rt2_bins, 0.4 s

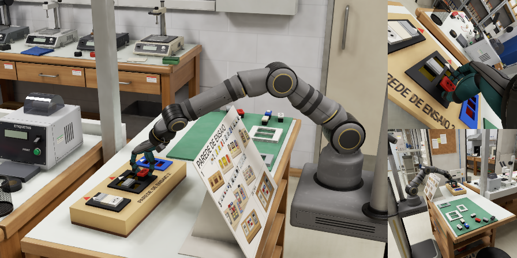R 620 205 84, -1 -2 -100, 100 -9 -1, 29, tips 12 19 104, 18 60 105, 3 61 106. Base. Camera 17 1475 793, 30 -87 -38, -95 -33 0

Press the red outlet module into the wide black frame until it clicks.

0 128 128 139 128 128 128 186 128 132 128 128 124 128 128 123 128 128 128 128
